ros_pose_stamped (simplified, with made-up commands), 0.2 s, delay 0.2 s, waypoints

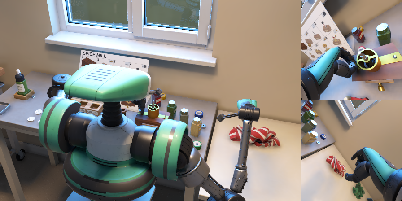R 424 -427 250, 40 -21 -89, 90 29 34, 36, tips 15 12 124, 15 82 126, 7 44 74, -10 40 66, -21 39 60. L 536 79 99, 1 0 -100, -95 -30 -1, 10, tips 22 -35 123, 24 -59 124, 4 -62 125, -10 -42 56, -22 -41 51. Base. Camera -707 -373 1064, 79 25 -57, 31 -95 0
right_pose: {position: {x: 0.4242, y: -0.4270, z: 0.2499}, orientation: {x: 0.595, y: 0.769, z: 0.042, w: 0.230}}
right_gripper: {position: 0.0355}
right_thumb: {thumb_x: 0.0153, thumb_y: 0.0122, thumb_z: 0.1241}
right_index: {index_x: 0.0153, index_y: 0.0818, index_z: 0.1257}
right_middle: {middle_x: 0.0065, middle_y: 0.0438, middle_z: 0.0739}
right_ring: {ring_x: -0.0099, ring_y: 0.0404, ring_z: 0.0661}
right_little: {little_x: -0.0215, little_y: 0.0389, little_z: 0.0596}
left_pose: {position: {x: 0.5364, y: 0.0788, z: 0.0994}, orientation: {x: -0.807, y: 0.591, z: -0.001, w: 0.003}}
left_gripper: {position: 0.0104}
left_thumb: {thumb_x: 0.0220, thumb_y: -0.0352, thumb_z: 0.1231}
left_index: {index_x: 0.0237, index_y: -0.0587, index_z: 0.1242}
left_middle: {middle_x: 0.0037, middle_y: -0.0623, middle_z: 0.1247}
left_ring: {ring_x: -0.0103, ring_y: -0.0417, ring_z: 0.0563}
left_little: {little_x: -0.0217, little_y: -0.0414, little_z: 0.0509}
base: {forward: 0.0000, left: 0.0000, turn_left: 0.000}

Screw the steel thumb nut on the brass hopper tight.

right_pose: {position: {x: 0.4235, y: -0.4258, z: 0.2501}, orientation: {x: 0.595, y: 0.769, z: 0.042, w: 0.230}}
right_gripper: {position: 0.0357}
right_thumb: {thumb_x: 0.0154, thumb_y: 0.0116, thumb_z: 0.1242}
right_middle: {middle_x: 0.0065, middle_y: 0.0438, middle_z: 0.0740}
right_little: {little_x: -0.0213, little_y: 0.0388, little_z: 0.0597}
left_pose: {position: {x: 0.5368, y: 0.0805, z: 0.1000}, orientation: {x: -0.704, y: 0.711, z: -0.001, w: 0.003}}
left_gripper: {position: 0.0000}
left_thumb: {thumb_x: 0.0117, thumb_y: -0.0633, thumb_z: 0.1092}
left_index: {index_x: 0.0213, index_y: -0.0458, index_z: 0.1189}
left_middle: {middle_x: 0.0050, middle_y: -0.0436, middle_z: 0.1154}
left_ring: {ring_x: -0.0104, ring_y: -0.0428, ring_z: 0.0557}
left_little: {little_x: -0.0210, little_y: -0.0406, little_z: 0.0524}
base: {forward: -0.0002, left: 0.0004, turn_left: 0.000}
